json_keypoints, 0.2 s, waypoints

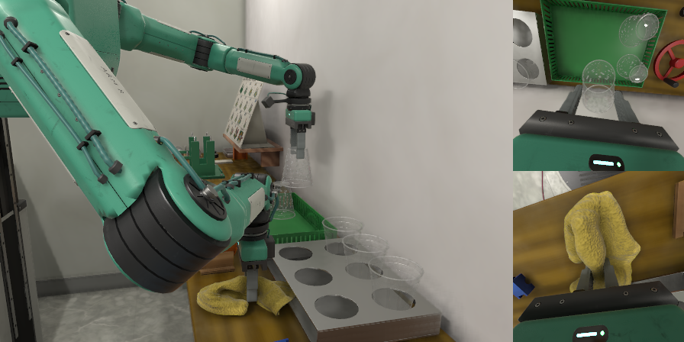R 418 -78 25, 0 1 -100, -3 100 1, 18. L 586 306 232, 0 0 -100, -4 100 0, 59. Base. Camera 347 -817 452, 11 97 -23, 99 -11 0
{"right": {"points": [417.2, -79.4, 144.6, 418.4, -97.2, 24.4, 417.2, -59.6, 24.7]}, "left": {"points": [585.0, 306.2, 351.7, 583.9, 345.2, 231.5, 587.2, 266.2, 231.9]}, "base": [0.0, 0.0, 0.000]}

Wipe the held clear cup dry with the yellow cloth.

{"right": {"points": [417.2, -79.5, 144.8, 418.2, -93.1, 24.8, 417.1, -64.3, 24.9]}, "left": {"points": [585.2, 306.4, 351.6, 584.2, 344.2, 231.4, 587.4, 267.4, 231.8]}, "base": [0.1, 0.1, 0.000]}
